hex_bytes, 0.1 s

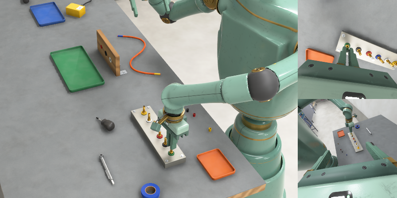R 23 895 1619, 22 48 -85, -97 -2 -26, 110. L 93 1167 1203, 0 100 0, -55 0 84, 9. Camera 1238, 1 63 78, 100 -1 0

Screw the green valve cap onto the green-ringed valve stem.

8008008008008008000007F97FE80B8017F9A73F02
